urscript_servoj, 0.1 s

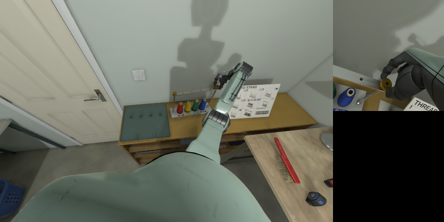R joints 11 56 56 20 -79 -29, 869 -63 285, 2 3 -100, 94 35 3, 4, tips 5 41 149, 37 73 150, 8 54 84, -13 51 74. Torso joints 744. Base. Head 24 54. Camera 97 30 865, 54 24 -81, 41 -91 0
servoj([0.1906, 0.9797, 0.9855, 0.3494, -1.3829, -0.5041])
rq_move(247)
set_thumb([0.005, 0.041, 0.149])
set_index([0.037, 0.073, 0.150])
set_middle([0.008, 0.054, 0.084])
set_ring([-0.013, 0.051, 0.074])
set_torso([0.744])
set_base([0.000, 0.000, 0.0000])
set_head([0.4203, 0.9374])

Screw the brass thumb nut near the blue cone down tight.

servoj([0.1904, 0.9795, 0.9866, 0.3484, -1.3837, -0.5031])
rq_move(255)
set_thumb([0.015, 0.045, 0.148])
set_index([0.029, 0.069, 0.148])
set_middle([0.008, 0.054, 0.083])
set_ring([-0.013, 0.051, 0.073])
set_base([0.000, 0.000, -0.0003])
